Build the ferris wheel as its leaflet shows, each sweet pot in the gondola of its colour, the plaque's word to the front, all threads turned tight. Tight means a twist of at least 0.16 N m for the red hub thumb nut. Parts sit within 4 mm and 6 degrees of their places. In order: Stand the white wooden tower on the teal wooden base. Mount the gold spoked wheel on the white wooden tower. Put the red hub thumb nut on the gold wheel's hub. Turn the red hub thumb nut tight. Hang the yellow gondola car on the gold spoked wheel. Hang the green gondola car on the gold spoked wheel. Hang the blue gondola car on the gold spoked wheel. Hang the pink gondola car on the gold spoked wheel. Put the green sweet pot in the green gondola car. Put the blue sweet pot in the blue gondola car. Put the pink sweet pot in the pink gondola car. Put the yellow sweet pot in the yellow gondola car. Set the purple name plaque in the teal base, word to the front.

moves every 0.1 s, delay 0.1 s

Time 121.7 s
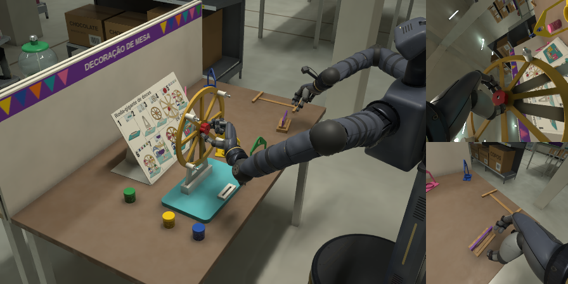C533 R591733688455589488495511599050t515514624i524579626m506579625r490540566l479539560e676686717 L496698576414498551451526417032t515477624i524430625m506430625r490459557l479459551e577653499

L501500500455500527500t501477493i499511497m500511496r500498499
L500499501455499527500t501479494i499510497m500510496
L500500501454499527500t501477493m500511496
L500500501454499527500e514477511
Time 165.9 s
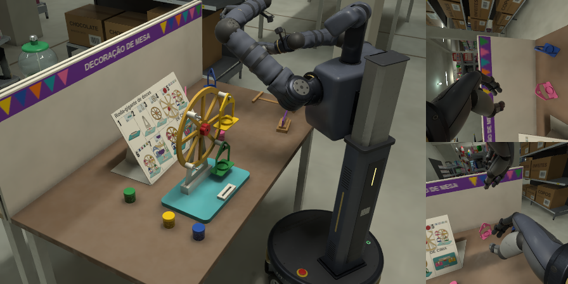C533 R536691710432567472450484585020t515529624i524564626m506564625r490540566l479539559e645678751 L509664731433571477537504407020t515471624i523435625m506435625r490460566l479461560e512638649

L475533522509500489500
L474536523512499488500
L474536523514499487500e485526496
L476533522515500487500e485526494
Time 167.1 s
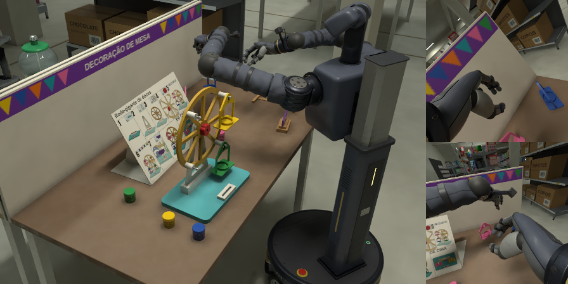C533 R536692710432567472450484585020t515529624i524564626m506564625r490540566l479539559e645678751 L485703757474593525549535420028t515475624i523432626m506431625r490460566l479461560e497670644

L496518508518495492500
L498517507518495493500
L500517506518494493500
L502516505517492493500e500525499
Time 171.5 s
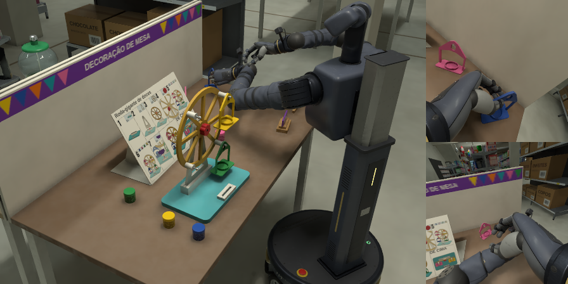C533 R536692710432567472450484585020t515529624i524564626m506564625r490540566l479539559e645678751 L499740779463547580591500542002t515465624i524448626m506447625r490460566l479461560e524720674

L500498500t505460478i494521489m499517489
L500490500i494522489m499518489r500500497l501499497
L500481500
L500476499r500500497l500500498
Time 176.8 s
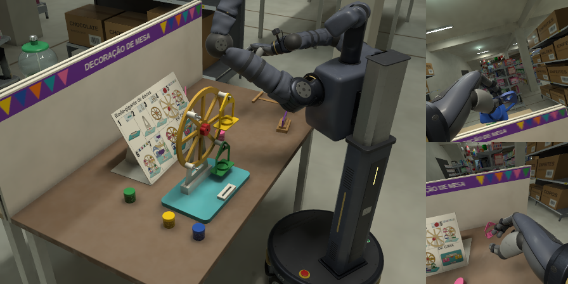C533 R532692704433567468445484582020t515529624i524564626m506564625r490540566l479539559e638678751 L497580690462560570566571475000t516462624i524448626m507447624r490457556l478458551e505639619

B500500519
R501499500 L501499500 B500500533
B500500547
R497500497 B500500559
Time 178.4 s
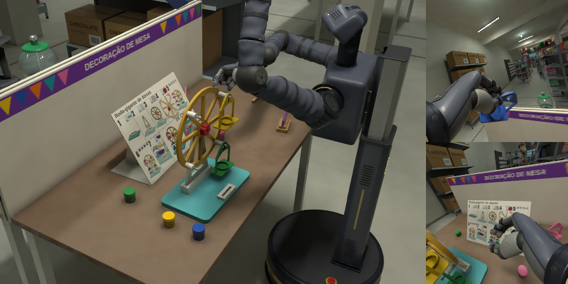C533 R508692641460567438410484541020t515529624i524564626m506564625r490540566l479539559e574678737 L485580611431560540569571513000t515462624i524448626m505447625r490457556l478458551e529639555

hold
hold
hold
L506506493
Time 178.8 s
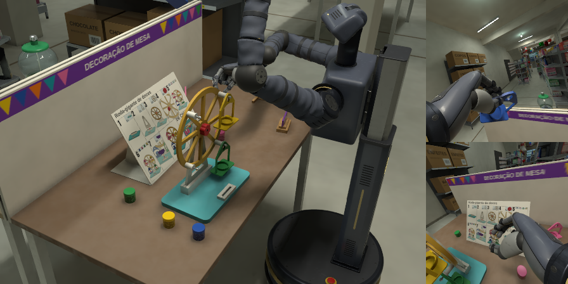C533 R508692642460567438410484541020t515529624i524564626m506564625r490540566l479539559e574678737 L485581612431560540569571513000t515462624i524448626m505447625r490457556l478458551e529639556

L512514486501501499500
L518521477502503497500
L522525470502504496500
L525528467502504496500
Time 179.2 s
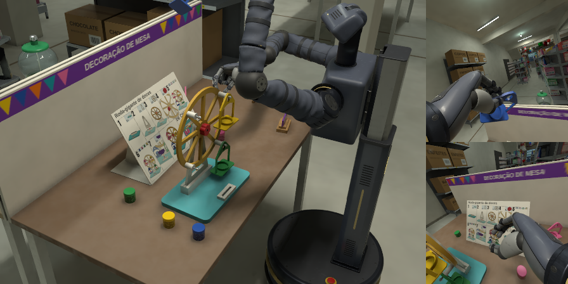C533 R508692642460567438410485541020t515529624i524564626m506564625r490540566l479539559e574678737 L490586607433560542570570513000t515462624i524448626m505447625r490457556l478458551e529644550

L526530466502504495500
L526532466503505494500e515527465
L526532466503506493500e518529465
L525533466503507493500e520531467
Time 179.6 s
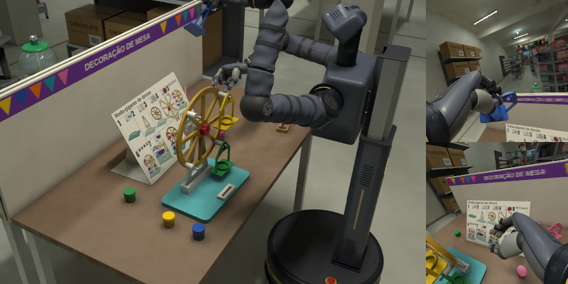C533 R508692642460567438410485541020t515529624i524564626m506564625r490540566l479539559e574678737 L501599593439563549576565511000t515462624i524448626m505447625r490457556l478458551e533655535

L522534467503508492500e524532468
L519536468503508491500
L518538468504509491500
L515540469504510490500
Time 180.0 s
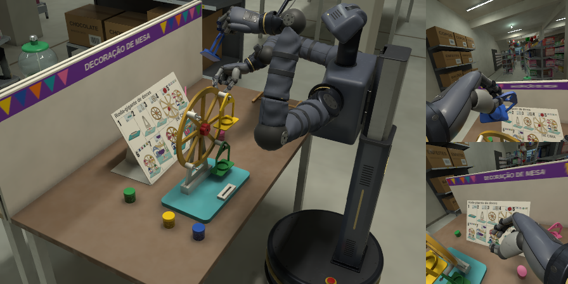C533 R508692642460567438410485541020t515529624i524564626m506564625r490540566l479539559e574678737 L511614579452566558583555506000t515462624i524448626m505447625r490457556l478458551e544670521

L511542469504510489500
L507544471504511489500
L503546474504511489500t506463480i493524487m500516490e547535486
L500547476504511489500e541532492
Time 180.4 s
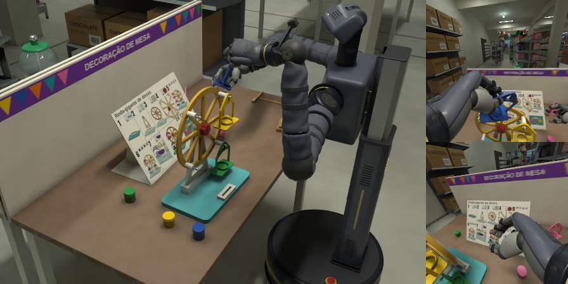C533 R508692642460567438410484541020t515529624i524564626m506564625r490540566l479539559e574678737 L517633566472568568591542496000t515462624i524448626m505447625r490457556l478458551e565687509

L496548477504511489500e535528496
L493549479504510490500e529522499
L491549481503510490500e521520501
L489549482503509491500e516516502
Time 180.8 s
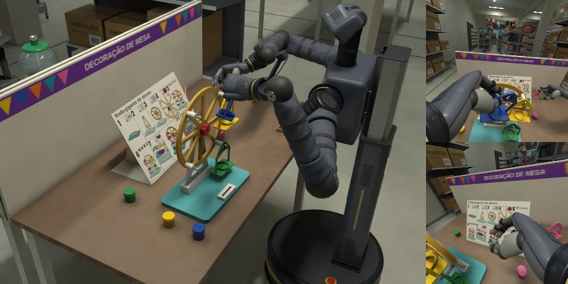C533 R508692642460567438410485541020t515529624i524564626m506564625r490540566l479539559e574678737 L516654556494565575594528483000t515462624i524448626m504447625r490457556l478458551e581699507

L487550483503509491500e512513502
L486550485503509492500e508510502
L485550486502508492500e504505501
L484550486502507492500e499503501
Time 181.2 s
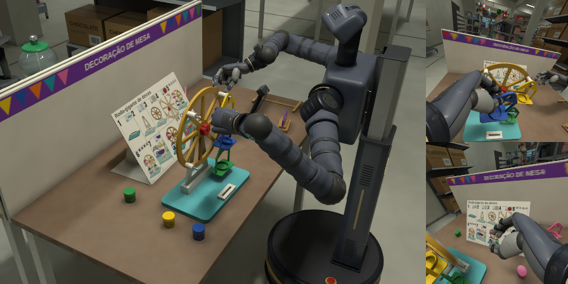C533 R508692642460567438410484541020t515529624i524564626m506564625r490540566l479539559e574678737 L512675549513561578594517471000t515462624i524448626m504447625r490457556l478458551e586705508

L483550487502507493500e494502501
L482549488502507494500e489498500
L480548489502507494500e484497501
L479548491502507494500
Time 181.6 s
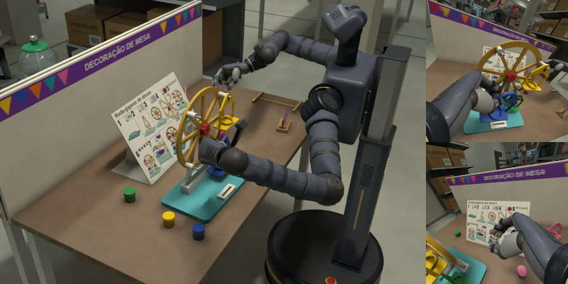C533 R508692642460567438410484541020t515529624i524564626m506564625r490540566l479539559e574678737 L505697543528555578592509461000t515462624i524448626m504447625r490457556l478458551e584706508

L478545493502506494500
L478538495501505495500
L480530498501504496500
L484519502501503498500
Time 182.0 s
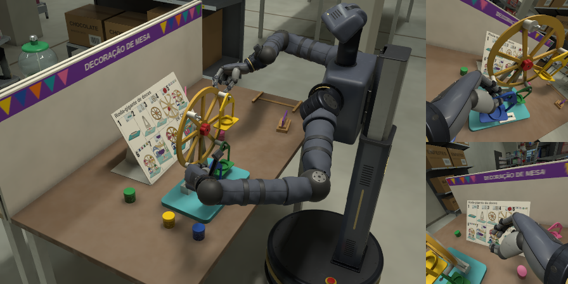C533 R508692642460567438410484541020t515529624i524564626m506564625r490540566l479539559e574678737 L497714540540550577588503453000t515462624i524448626m504447625r490457556l478458551e573702509

L487511503500501499500
L491505503t505463480i493525486m500516491
L495501502
L498499502
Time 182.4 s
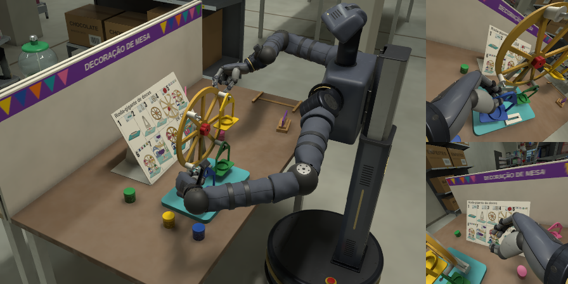C533 R508692642460567438410484541020t515529624i524564626m506564625r490540566l479539559e574678737 L491722541544547576587500450000t515462624i524448626m505447625r490457556l478458551e565698510

hold
L500500500
hold
L500500500500500499500t507463480i494523487m496517490
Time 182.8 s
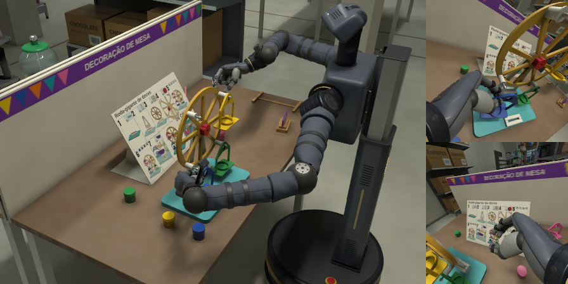C533 R508692642460567438410484541020t515529624i524564626m506564625r490540566l479539559e574678737 L490722541544548576587500450000t514462624i523449625m509446625r490457556l478458551e565698510

L499499501500498499500
L498499502499496498500
L498500502499495498500
L498500502500495498500
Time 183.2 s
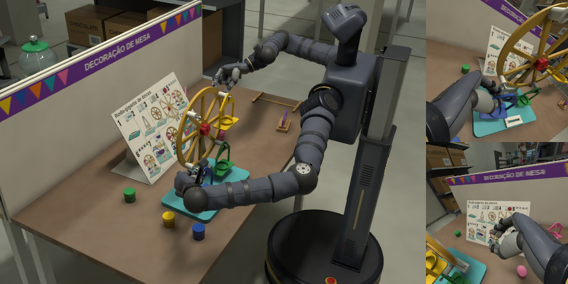C533 R508692642460567438410485541020t515529624i524564626m506564625r490540566l479539559e574678737 L489722541542547577588498453000t513462624i523449625m506446625r490457556l478458551e566698510

L498500502500495498500
L498500502499496498500t509463480m499518489
L498500501499497499500
L499499501500498500500
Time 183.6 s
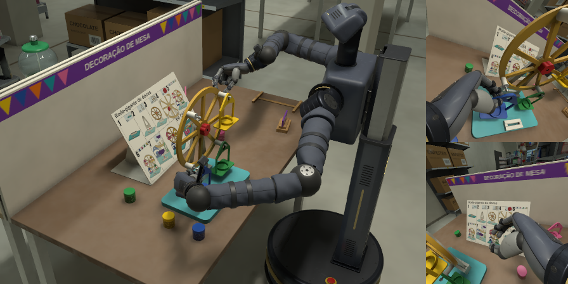C533 R508692642460567438410484541020t515529624i524564626m506564625r490540566l479539559e574678737 L488722542538547580591496459000t513462624i523449625m506446625r490457556l478458551e568699510

L500499500500499500500
L500500500
hold
hold
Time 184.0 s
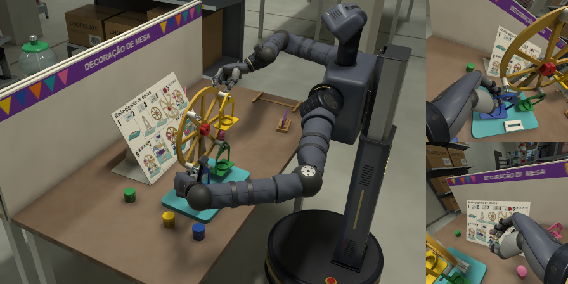C533 R508692642460567438410484541020t515529624i524564626m506564625r490540566l479539559e574678737 L488722542537547580592495460000t513462624i523449625m507446625r490457556l478458551e569699510

L499499501499498499500
L498498502498497497500
L497498502498498497500
L496499503498498497500t510463480m498519489
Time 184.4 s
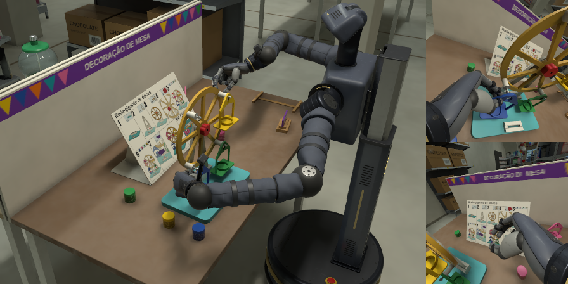C533 R508692642460567438410484541020t515529624i524564626m506564625r490540566l479539559e574678737 L487722543536547580592493463000t513462624i523449625m507446625r490457556l478458551e569699509

L493499504
L490499506499499500500
L490501506
L493504505
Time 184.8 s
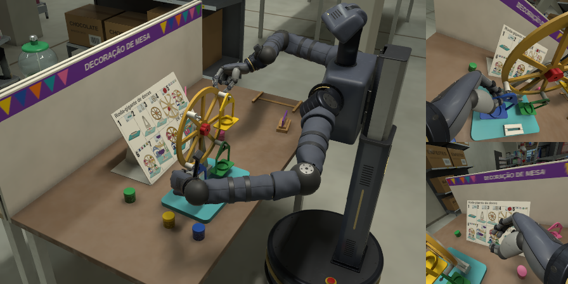C533 R508692642460567438410484541020t515529624i524564626m506564625r490540566l479539559e574678737 L484722544536548580593490465000t514462624i523449625m506446625r490457556l478458551e567697510

L496505503e495500501
L499505501e499504501
L500503500500500500500
hold
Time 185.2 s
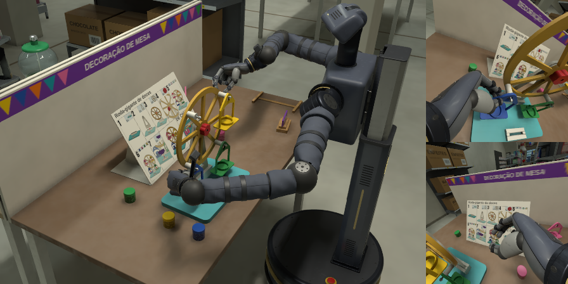C533 R508692642460567438410484541020t515529624i524564626m506564625r490540566l479539559e574678737 L482723546536548580593490465000t514462624i523449625m506446625r490457556l478458551e565697510

hold
hold
R506498509 Lt505480493i497512495m499510495
R512496519500501499500 Lt499500500i500501500m500501500
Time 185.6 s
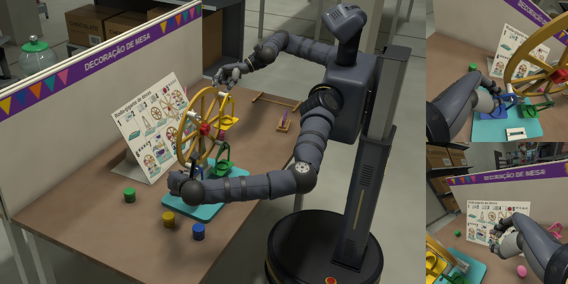C533 R508692642460567438410485541020t515529624i524564626m506564625r490540566l479539559e574678737 L482724546536548580593490465000t514462624i523449625m506446625r490457556l478458551e565697510

R519494529501501498500 Lt500501500i500498500m500499500
R523492534501501498500e527494528 Lt500502500i500497500m500497500
R525491539501502497500e534491532 L500499499t501502499i500495500m500496499
R527491541501502497500e538492531 L499497497t501506499i500488500m500492499r500501502l500501501
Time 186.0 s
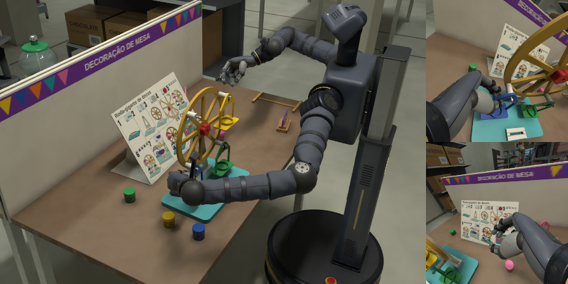C533 R516689656460569439411486543020t515529624i524564626m506564625r490540566l479539559e582677747 L482724546536548580593490465005t513465624i523446626m506444626r490457556l478458551e565697510

R527491541501501497500e541494529 L497490493t501511500i500486500m500488500r500503503l501502505
R526492540501501497500 L494483488t501508501r500502506l500501503
R522493534501501498500 L491478484498499500500r500501504l501502506
R517494527501501498500 L488473482496498501500r500500503
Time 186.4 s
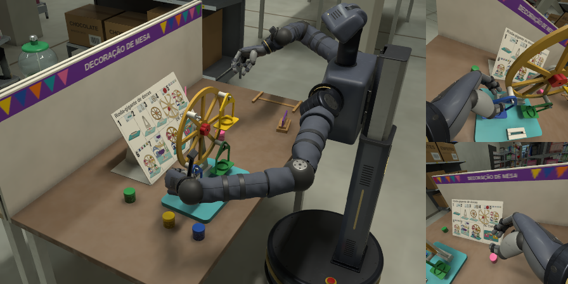C533 R528685673461571441411489545020t515529624i524564626m506564625r490540566l479539559e600674760 L480719541536548580593490465027t515474624i523433626m506432625r490460560l478459555e563696511

R512496519 L481464483492497502500r500500502
R508497513501501499500 L472456487489495503500r500500502l500500502
R505499509 L467451500487494503500r500500502
R503499505 L466449515485493503500r500500502
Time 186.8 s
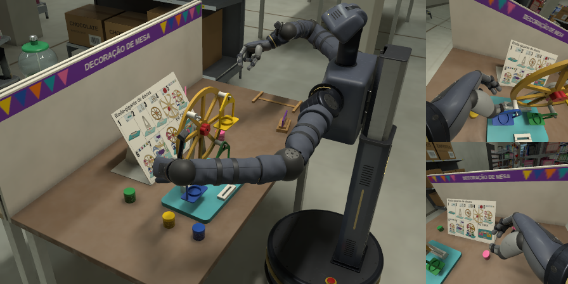C533 R532684681461572443412490546020t515529624i524564626m506564625r490540566l479539559e610674765 L470703535529559575595489472028t515475625i523432626m506431625r490460563l479461559e555688513

L470453532485493504500r500500502
L477458545486494504500
R500500501 L485465554487494503500
L491470559489494503500
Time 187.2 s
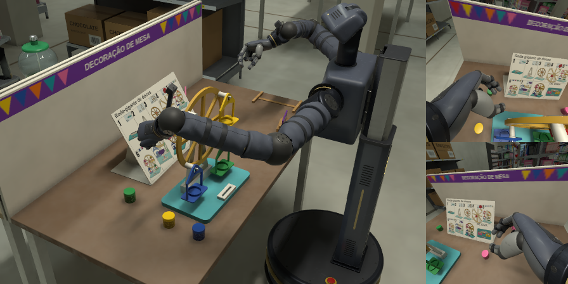C533 R533684682462573443412490546020t515529624i524564626m506564625r490540566l479539559e612674765 L458684549519575563598488484028t515475625i523432626m506431625r490460566l478461559e546678518

L497475562491495503500e492484508
L501480563492496503500e492481509
L504484564493496503500e491480511
L506488564494497502500
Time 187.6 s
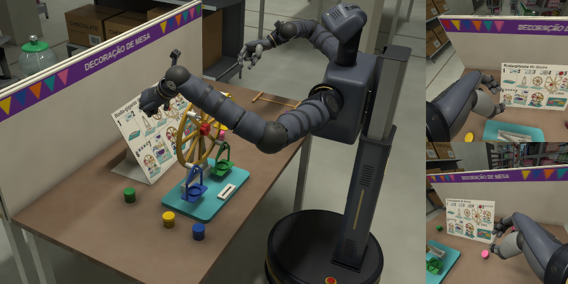C533 R533684682462572443412490546020t515529624i524564626m506564625r490540566l479539559e612674765 L457675576512584553599491492028t515475625i523432626m506431625r490460566l478461559e542671522

L508491564495497502500
L509493565495497501500
L511495565495498501500e485473525
L512497565496498502500e486472528
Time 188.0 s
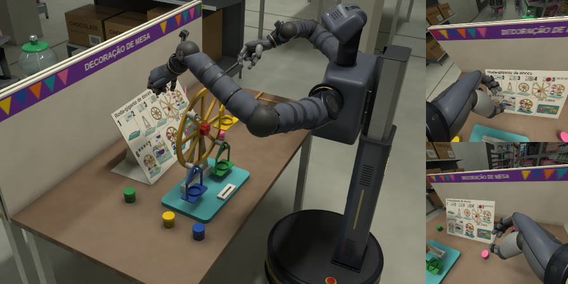C533 R533684682462573443412490546020t515529624i524564626m506564625r490540566l479539559e612675765 L460671603508589546600492498028t515475625i523432626m506431625r490460566l478461559e536661529

L513499564496498502500e486473531
L513502564496498501500e485474536
L513505564497498501500e486475540
L514507564497498501500e487478543
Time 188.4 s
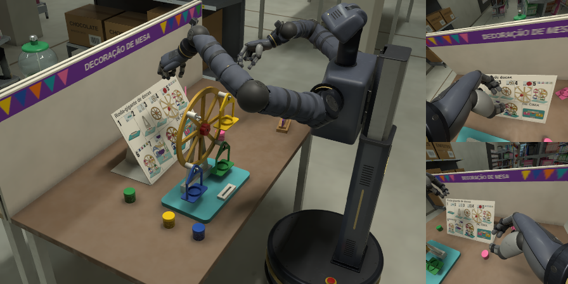C533 R533684682462573443412490546020t515529624i524564626m506564625r490540566l479539559e612674765 L465671631505592540600494501028t515475625i523432626m506431625r490460566l478461559e530649543

L514509563497498501500e488480547
L513511563498499501500e489483550
L512515562498499501500e491487552
L511517561498499501500e493491555
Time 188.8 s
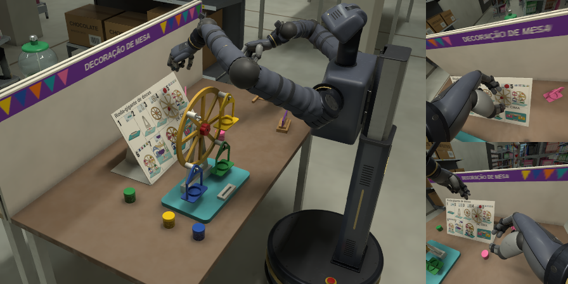C533 R533684682462573443412490546020t515529624i524564626m506564625r490540566l479539559e612675765 L470676659503593536600496503028t515475625i523432626m506431625r490460566l478461559e524640564

L511520560498499501500e494496556
L510524560499499502500e496501557
L508528558499499502500e497506557
L505532556499499501500e499512557
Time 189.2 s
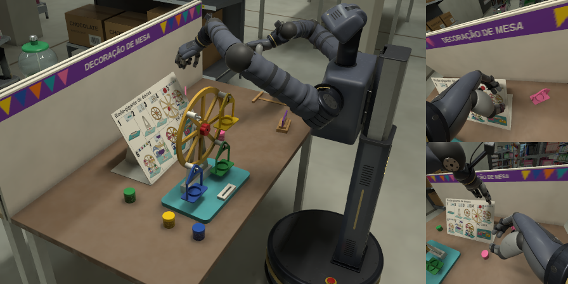C533 R533684682462573443412490546020t515529624i524564626m506564625r490540566l479539559e612675765 L475686685500594533600498505028t515475625i523432626m506431625r490460566l478461559e522638588

L502536553499499501500e500518555
L499541549e501525553
L494545544500500501500e502530548
L490549538500500501500
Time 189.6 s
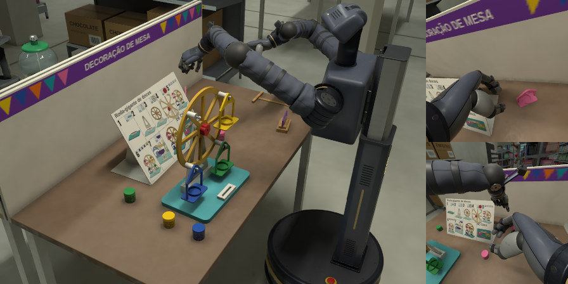C533 R533684682462573443412490546020t515529624i524564626m506564625r490540566l479539559e612674765 L475702707500595531600498506028t515475625i523432626m506431625r490460566l478461559e521646613

L486550529500500501500
L483547521
L485537512e499536517
L489526505e497529508
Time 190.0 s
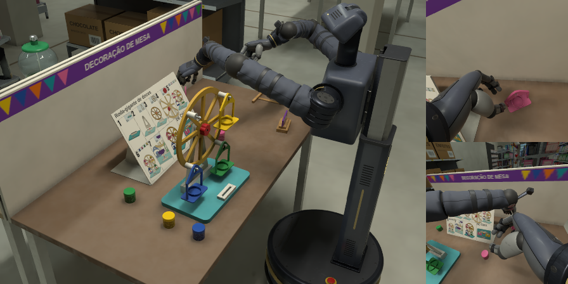C533 R533684682462573443412490546020t515529624i524564626m506564625r490540566l479539559e612674765 L469723719499595531600499506028t515475625i523432626m506431625r490460566l478461559e522663629

L493516501e497520503
L496509500500500501500e499510501
Le499505500
hold
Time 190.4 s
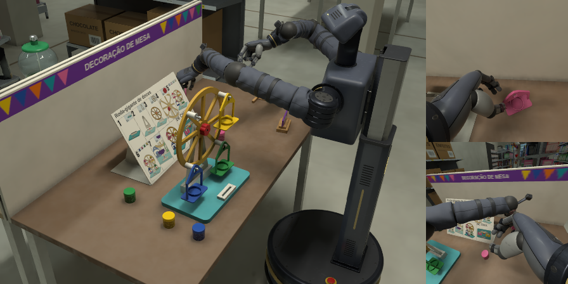C533 R533684682462572443412490546020t515529624i524564626m506564625r490540566l479539559e612675765 L467729720499595531600500506028t515475625i523432626m506431625r490460566l478461559e522672632

hold
hold
hold
L499506502t500494500i500505500m500504500
L499513504t500493500i500506500m500505500e500517504
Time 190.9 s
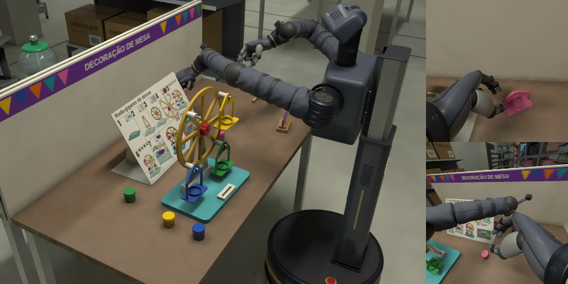C533 R533684682462572443412490546020t515529624i524564626m506564625r490540566l479539559e612675765 L467729720498595531600500506028t515475625i523432626m506431625r490460566l478461559e521672631

L500518506i500506500m500505500e501523505
L499519506t500494500i500506500m500505500e503521507
L499517506t500494500i500506500m500505500e504520508
L500514505t500494500i500506500m500505500e504516506
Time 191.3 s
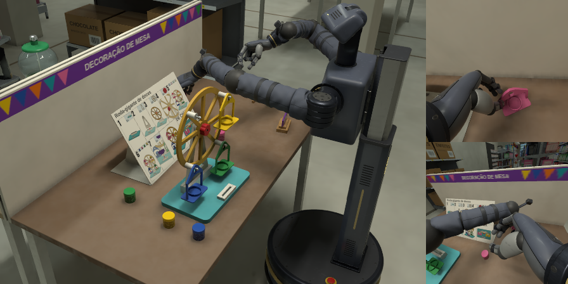C533 R533684682462572443412490546020t515529624i524564626m506564625r490540566l479539559e612675765 L466737723499595531600500506013t515467625i524439626m506438625r490460566l478461559e522680634

Re500500500 L500510503t500494500i500506500m500505500e503512504
L500505502t500494500i500506500m500505500e502508501
Lt500499499i500502499m500505500
L500501500t500497499i500503499m500501500
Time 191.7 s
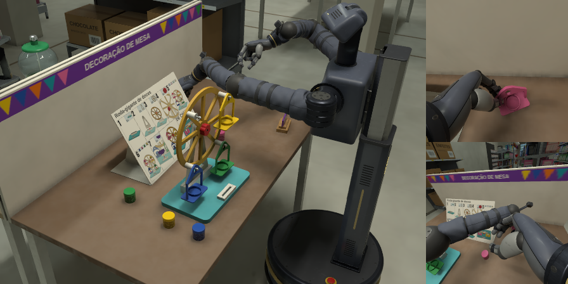C533 R533684682462572443412490546020t515529624i524564626m506564625r490540566l479539559e612674765 L466740724498595531600500506003t515462626i524445627m506443626r490460566l478461559e523686636

Lt502480493i498510496m500507496r500500499l501500499
R500500500 Lt504465484i496517493m499513492r500500497l501500497
Lt506457475i494522489m499519488
Lr500500497
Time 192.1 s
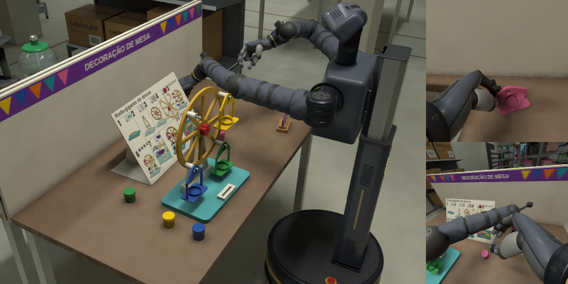C533 R533684682462572443412490546020t515529624i524564626m506564625r490540566l479539559e612674765 L466740724498595531600500506000t515460625i524445626m506444625r490460564l479461557e524686636

Li494522489r500500497l500500498
Ll500500498e500504498
L500498500r500500497l501499498
L500488500i494523489r500500497l501499498
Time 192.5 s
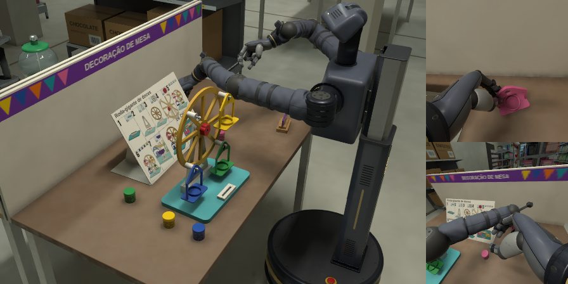C533 R533684682462572443412490546020t515529624i524564626m506564625r490540566l479539559e612674765 L466740724498595531600500506000t514459624i524446626m504444625r490460561l479461555e523687636

L500476500
L500470500t507460476r500499498l500500498
L501467499500501500500
L501458496
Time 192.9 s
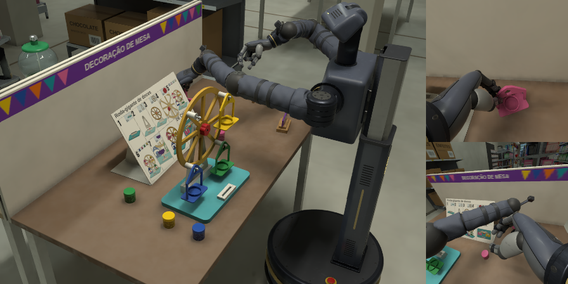C533 R533684682462572443412490546020t515529624i524564626m506564625r490540566l479539559e612674765 L466731724498595531600500506000t514459624i523445626m504444625r491460558l479460553e523683635

L501449492501501500500i495524488r499499499l500499499
L503442486
L505439480502501500500e491467474
L507438474502502501500i495524488r500499499l500499499
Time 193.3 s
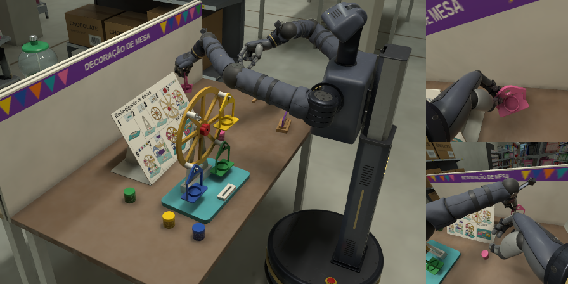C533 R533684682462572443412490546020t515529624i524564626m506564625r490540566l479539559e612674765 L467708720498595532600500504000t514459624i523445626m504444625r490459557l479459552e520673630

L509440470502502500500
L512442466502502500500
L513445463502502500500
L516448460502502500500e496475459
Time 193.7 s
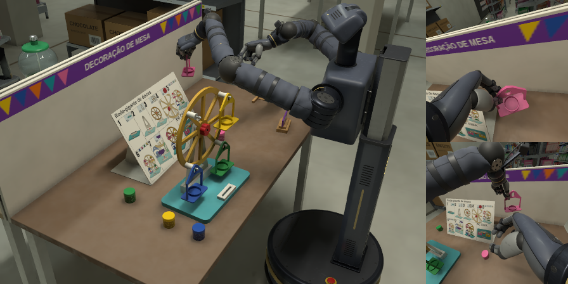C533 R533684682462572443412490546020t515529624i524564626m506564625r490540566l479539559e612675765 L471683706498593535600501502000t514459624i524445626m504444625r490458556l478458551e516660615

L518452457502502500500e499475456
L519455453502503500500e500480455
L520458451502503499500
L522462449502503499500
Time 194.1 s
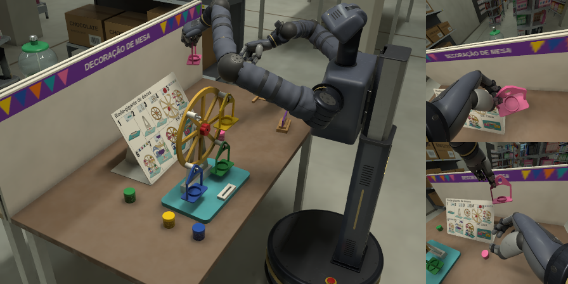C533 R533684682462572443412490546020t515529624i524564626m506564625r490540566l479539559e612675765 L479662688498592539600502498000t514459624i524446626m504444625r490458556l478458551e516650596

L524466447502503500500e506490453
L525470445502503500500e509491450
L526473443502503499500e510496451
L526477442502503499500e511502450
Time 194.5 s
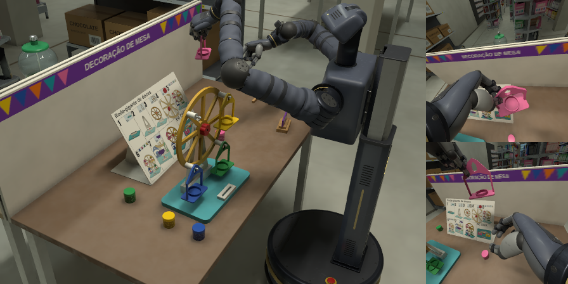C533 R533684682462572443412490546020t515529624i524564626m506564625r490540566l479539559e612675765 L490648665500591542600503495000t514459624i524446626m504444625r490458556l478458551e518646576

L525482441503504499500e513507450
L525486439503504499500e515511450
L525489438502504499500e517515452
L525493437502504500500e519519453
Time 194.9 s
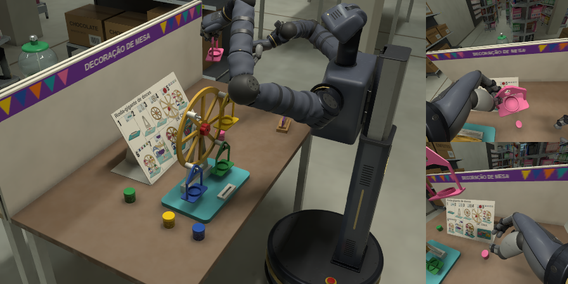C533 R533684682462572443412490546020t515529624i524564626m506564625r490540566l479539559e612675765 L501640639502589546599503490000t514459624i524446626m504444625r490458556l478458551e524649554

L524497437502504500500e521523454
L522502436502505499500t507460477i494525487r500499500e524527455
L521506436501505499500
L519509436501505499500
